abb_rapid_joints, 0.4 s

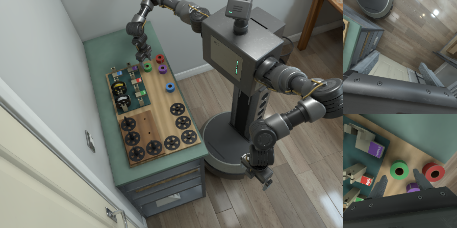R joints 84 88 -105 116 -71 -9 6, 308 -543 83, 0 1 -100, -94 -35 0, 71. L joints -21 135 14 107 -63 35 130, 438 490 366, 0 0 -100, 0 100 0, 110. Torso joints 795. Base. Camera 834 691 1500, -24 -48 -84, -79 60 -12
T_ROB_R: MoveAbsJ [83.7,88.3,-105.0,116.5,-70.8,-9.1,5.9], vmax, fine, tool0;
T_ROB_R: g_MoveTo 70.6;
T_ROB_L: MoveAbsJ [-20.9,134.9,14.4,106.8,-63.4,35.4,129.7], vmax, fine, tool0;
T_ROB_L: g_MoveTo 110.0;
Set_torso [794.7];
Set_base [0.0,0.0,0.0];

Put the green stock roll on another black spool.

T_ROB_R: MoveAbsJ [78.0,85.6,-108.0,112.6,-62.2,-12.3,3.2], vmax, fine, tool0;
T_ROB_L: MoveAbsJ [-20.7,134.8,14.3,107.0,-63.5,35.3,129.7], vmax, fine, tool0;
